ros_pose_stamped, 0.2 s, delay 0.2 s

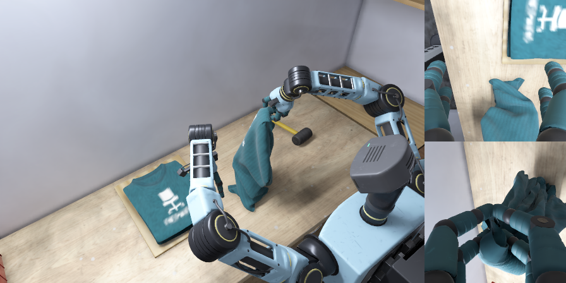R 534 -66 1289, 48 -1 -88, -88 5 -48, 0, tips 19 -7 128, 19 3 127, -19 9 129, -19 -9 130. L 469 269 1191, -1 0 -100, 100 -1 -1, 112, tips 19 66 131, 19 -66 131, -19 -66 131, -19 66 131. Base. Camera -115 589 2049, 61 -37 -71, -56 -83 -5
right_pose: {position: {x: 0.5339, y: -0.0661, z: 1.2893}, orientation: {x: -0.667, y: 0.703, z: -0.173, w: 0.177}}
right_gripper: {position: 0.0000}
right_thumb: {thumb_x: 0.0186, thumb_y: -0.0071, thumb_z: 0.1281}
right_index: {index_x: 0.0186, index_y: 0.0028, index_z: 0.1272}
right_middle: {middle_x: -0.0186, middle_y: 0.0090, middle_z: 0.1291}
right_ring: {ring_x: -0.0186, ring_y: -0.0093, ring_z: 0.1295}
left_pose: {position: {x: 0.4687, y: 0.2691, z: 1.1908}, orientation: {x: -0.710, y: -0.704, z: 0.001, w: 0.004}}
left_gripper: {position: 0.1117}
left_thumb: {thumb_x: 0.0186, thumb_y: 0.0661, thumb_z: 0.1310}
left_index: {index_x: 0.0186, index_y: -0.0661, index_z: 0.1310}
left_middle: {middle_x: -0.0186, middle_y: -0.0661, middle_z: 0.1310}
left_ring: {ring_x: -0.0186, ring_y: 0.0661, ring_z: 0.1310}
base: {forward: 0.0000, left: 0.0000, turn_left: 0.000}

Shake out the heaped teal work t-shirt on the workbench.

right_pose: {position: {x: 0.5375, y: -0.0621, z: 1.3738}, orientation: {x: -0.653, y: 0.665, z: -0.254, w: 0.258}}
right_thumb: {thumb_x: 0.0186, thumb_y: 0.0096, thumb_z: 0.1192}
right_index: {index_x: 0.0186, index_y: -0.0212, index_z: 0.1102}
right_middle: {middle_x: -0.0186, middle_y: -0.0205, middle_z: 0.1094}
right_ring: {ring_x: -0.0186, ring_y: 0.0209, ring_z: 0.1094}
left_pose: {position: {x: 0.4689, y: 0.2692, z: 1.1908}, orientation: {x: -0.710, y: -0.704, z: 0.001, w: 0.004}}
